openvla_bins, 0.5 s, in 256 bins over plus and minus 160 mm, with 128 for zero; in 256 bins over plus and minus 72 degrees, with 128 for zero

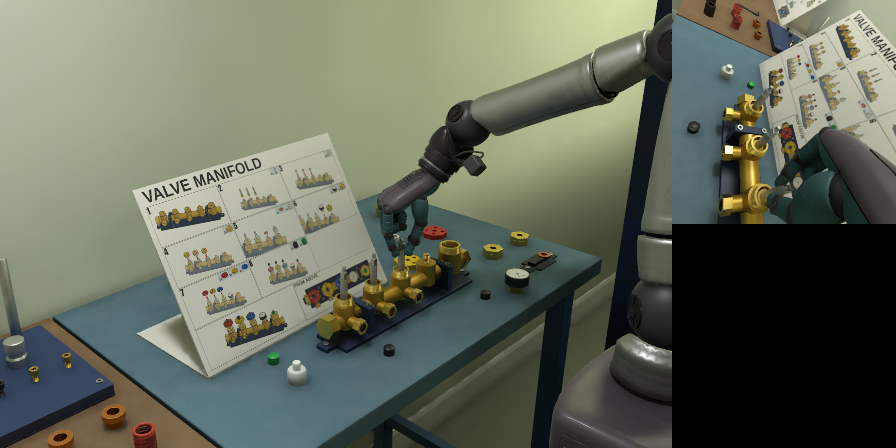R 111 42 1240, 0 92 38, -98 9 -20, 1, tips 17 36 124, 16 57 125, 6 45 63, -10 43 56, -22 42 51. Base. Camera 632, -1 -92 -38

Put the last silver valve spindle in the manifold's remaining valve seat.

128 130 128 128 128 128 0 127 125 129 127 132 129 128 128 128 128 128 128 128 128 128 128 128 128
